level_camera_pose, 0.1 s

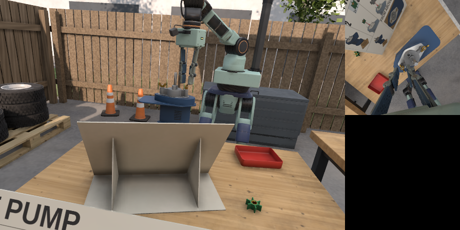R 67 143 860, 0 100 0, -79 0 62, 25. Base. Camera 479, 2 33 94, 100 -7 0
R517536465500600500421500562025 B500500500

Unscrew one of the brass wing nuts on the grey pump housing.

R517535465500600500458500591025
